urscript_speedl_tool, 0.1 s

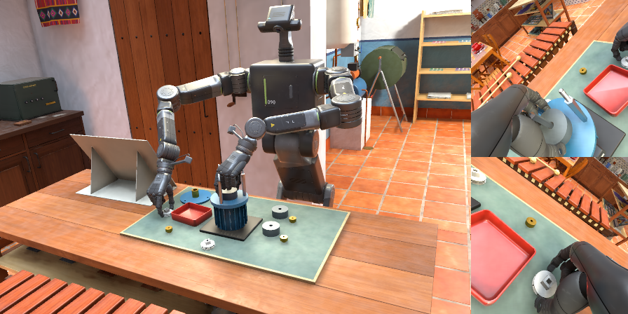R -307 651 1301, 10 99 -4, -44 0 -90, 30, tips 15 16 125, 15 77 126, 6 45 64, -10 41 57, -22 41 52. L -63 530 1176, -7 99 8, 77 0 64, 35, tips 16 -12 124, 15 -81 125, 6 -43 71, -10 -40 63, -21 -39 57. Base. Camera 1519, -2 33 94, 100 7 0

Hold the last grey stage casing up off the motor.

speedl(in_tool([0.019, -0.001, -0.119, 0.00, 0.00, 0.00]), a=5) # right
rq_move(164) # right
set_thumb([0.000, 0.000, 0.000]) # right
set_index([0.000, 0.000, 0.000]) # right
set_middle([0.000, 0.003, 0.011]) # right
set_ring([0.000, -0.002, 0.017]) # right
set_little([0.004, -0.009, 0.006]) # right
speedl(in_tool([0.004, -0.001, -0.037, 0.00, 0.00, 0.00]), a=5) # left
rq_move(203) # left
set_thumb([-0.002, -0.019, -0.002]) # left
set_index([0.002, 0.015, -0.002]) # left
set_middle([0.000, 0.000, -0.010]) # left
set_ring([0.000, 0.000, 0.000]) # left
set_little([0.004, 0.000, -0.012]) # left
set_base([0.000, 0.000, 0.00])
